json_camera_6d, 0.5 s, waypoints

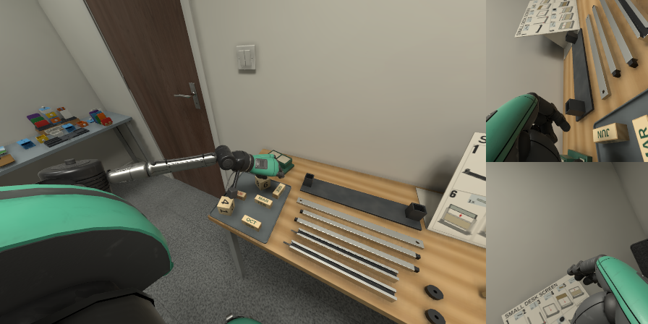R 500 207 -80, 10 -43 90, 88 -38 -27, 96, tips 15 -12 123, 21 106 124, 4 106 125, -13 107 122, -28 104 102. L 110 55 606, 34 32 88, -94 8 33, 25, tips 15 -19 125, 15 -75 126, 6 -44 74, -10 -40 66, -21 -39 60. Base. Head 36 32. Camera 531, -9 -78 -63
{"right": {"position": [0.500, 0.207, -0.080], "rotation": [-0.457, -0.822, -0.340, 0.884, -0.379, -0.273], "gripper": 0.096, "thumb": [0.015, -0.012, 0.123], "index": [0.021, 0.106, 0.124], "middle": [0.004, 0.106, 0.125], "ring": [-0.013, 0.107, 0.122], "little": [-0.028, 0.104, 0.102]}, "left": {"position": [0.110, 0.055, 0.606], "rotation": [-0.037, 0.943, -0.330, -0.941, 0.078, 0.329], "gripper": 0.025, "thumb": [0.015, -0.019, 0.125], "index": [0.015, -0.075, 0.126], "middle": [0.006, -0.044, 0.074], "ring": [-0.010, -0.040, 0.066], "little": [-0.021, -0.039, 0.060]}, "base": [0.000, 0.000, 0.000], "head": [0.626, 0.555]}

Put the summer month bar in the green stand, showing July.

{"right": {"position": [0.500, 0.207, -0.079], "rotation": [-0.461, -0.821, -0.338, 0.882, -0.382, -0.277], "gripper": 0.096, "thumb": [0.015, -0.012, 0.123], "index": [0.021, 0.106, 0.124], "middle": [0.004, 0.106, 0.125], "ring": [-0.013, 0.107, 0.122], "little": [-0.028, 0.104, 0.102]}, "left": {"position": [0.116, 0.101, 0.604], "rotation": [-0.356, 0.934, 0.037, -0.790, -0.321, 0.523], "gripper": 0.025, "thumb": [0.015, -0.019, 0.125], "index": [0.015, -0.074, 0.126], "middle": [0.006, -0.043, 0.074], "ring": [-0.010, -0.040, 0.067], "little": [-0.021, -0.039, 0.059]}, "base": [0.000, 0.000, 0.001], "head": [0.626, 0.555]}
